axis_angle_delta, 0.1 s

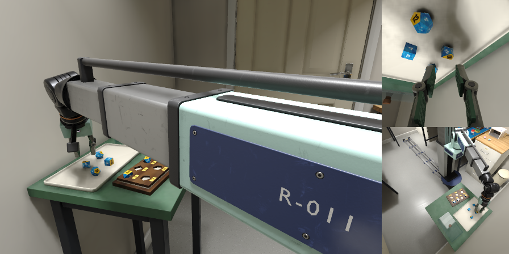R 761 -434 64, 26 -38 -89, 83 56 0, 32. Base. Camera 274 89 337, 26 -92 -31, -96 -26 -2

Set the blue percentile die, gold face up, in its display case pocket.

position: 0.4 0.1 -0.2; rotation: -0.57 -0.59 -0.58 0.9
base: 0.0 0.0 0.0
